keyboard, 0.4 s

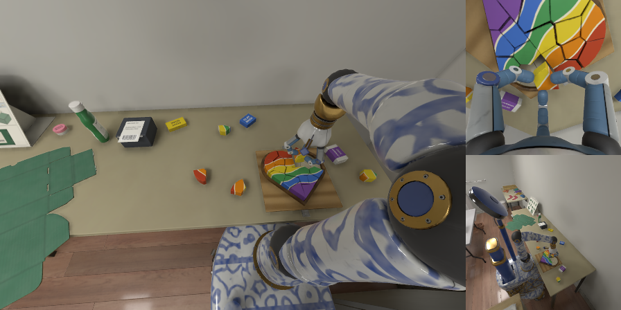R 231 467 342, -2 100 2, -44 -2 90, 30, tips 0 -24 133, 19 10 132, -20 11 132. Base. Camera 535, 0 81 59, 100 0 0

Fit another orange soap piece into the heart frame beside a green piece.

> d1 f1 x15 thumb 0 -3 1 index 4 2 3 middle -3 3 2
